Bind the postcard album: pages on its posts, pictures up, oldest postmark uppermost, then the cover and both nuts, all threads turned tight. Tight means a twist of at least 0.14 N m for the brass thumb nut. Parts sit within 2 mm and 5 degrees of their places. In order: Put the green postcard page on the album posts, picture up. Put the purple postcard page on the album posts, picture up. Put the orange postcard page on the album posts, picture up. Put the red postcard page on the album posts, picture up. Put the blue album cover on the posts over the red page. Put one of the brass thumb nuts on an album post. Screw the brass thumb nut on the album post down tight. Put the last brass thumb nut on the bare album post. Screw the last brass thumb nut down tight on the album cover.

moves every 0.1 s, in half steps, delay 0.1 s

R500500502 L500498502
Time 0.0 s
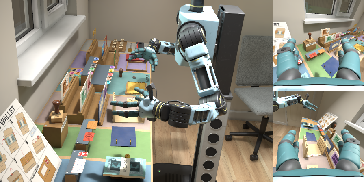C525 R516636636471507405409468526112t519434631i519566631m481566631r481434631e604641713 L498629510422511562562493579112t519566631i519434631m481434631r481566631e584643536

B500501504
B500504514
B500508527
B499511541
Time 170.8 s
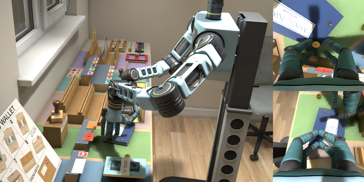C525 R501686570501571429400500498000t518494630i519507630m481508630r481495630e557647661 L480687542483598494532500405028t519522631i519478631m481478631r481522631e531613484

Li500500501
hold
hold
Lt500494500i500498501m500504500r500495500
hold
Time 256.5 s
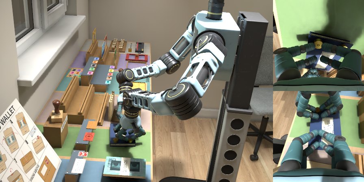C525 R499686568508571430401500488000t518494630i519507630m481509630r481496630e552645657 L501693544495599516405500470012t519514607i519486607m481490607r481511607e542610476

L502512500502502500500
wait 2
L502510500i500502500
L502508500t500499500i500501500
L502506500t500501500i500499500m500499500r500501500
L504504500t500504500i500497500m500497500r500503500
L504502502t500506501i500495501m500494500r500506500
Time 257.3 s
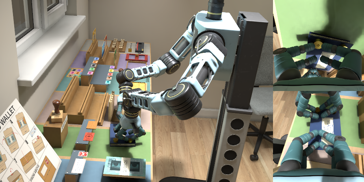C525 R499686568508571430401500488000t518494630i519507630m481508630r481495630e552645657 L501693544495599516404500471013t519514606i519485606m481489607r481512607e542610476

R502502500 L502500502t500510502i500491503m500490501r500510501
L502498502t500509502i500490503m500491501
Lt500505501i500495502m500493501r500506501
L502496500t500501501i500499501m500496501
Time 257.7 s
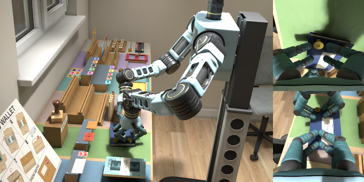C525 R499686568508571430401500488000t518494630i519507630m481508630r481495630e552645657 L501693544495599516404500471032t519524608i519476608m481480608r481520608e542610476

Lm500498501r500502501
Lt500499501
Lt500499500
hold
L502498502
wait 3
R500486500m500498500r500502500 L502482500t500504502i500496502m500496502r500504502
R498466498t500495501i500504500m500504501r500495501 L500464500t500515513i500483515m500482515r500518515
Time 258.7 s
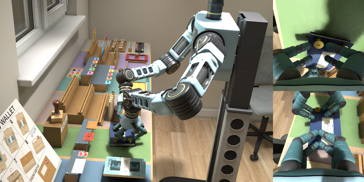C525 R499686568508571430401500488000t518494630i519507630m481508630r481495630e552645657 L502692544495599516404500471031t519523609i519477609m481477609r481523609e542609475

R498444500t500482502i500517502m500516502r500482502 L498446498t500516519i500481520m500480520r500520520
R497430506t500475501i500525501m500523501r500473501 L494434495
R496414518t500479499i500522500m500520500 L489426491
R494400532t500489499 L484420484t500504503
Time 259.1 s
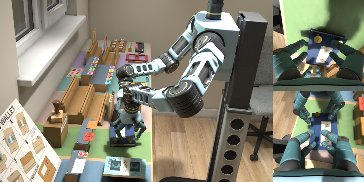C525 R498679568508571430401500488025t518478632i519519632m481520632r481482632e551644658 L501685544495598517404500471064t519539626i519459626m481459626r481541626e543606474

R495396540 L480420482
R497400542i500501500m500501500r500498500 L478422479
R498416536t500501500 L478432479
R499434528r500501500 L482446484
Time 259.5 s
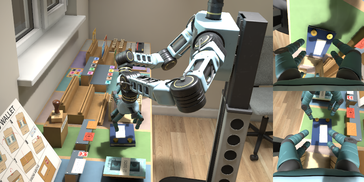C525 R497662573508571430401500489049t518468631i519532631m481532631r481468631e548641662 L498672541495598517404500471070t519543629i519457629m481457629r481543629e545600472

R500460516 L489466489
hold
Rt500501500i500499500m500499500r500501500
hold
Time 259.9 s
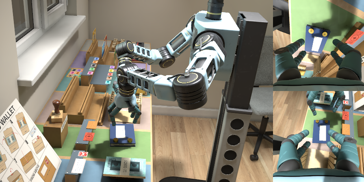C525 R497654576508571430401500488047t518468631i519532631m481532631r481468631e546639664 L495665538495598517404500471070t519543629i519457629m481457629r481543629e546598471

hold
hold
hold
hold
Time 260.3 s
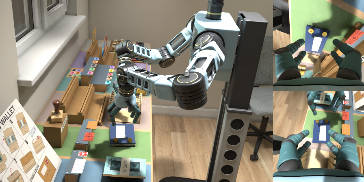C525 R497654576508571430401500488046t518469631i519531631m481531631r481469631e546639664 L495665538495599517404500471070t519543629i519457629m481457629r481543629e546598471

L502498502
hold
hold
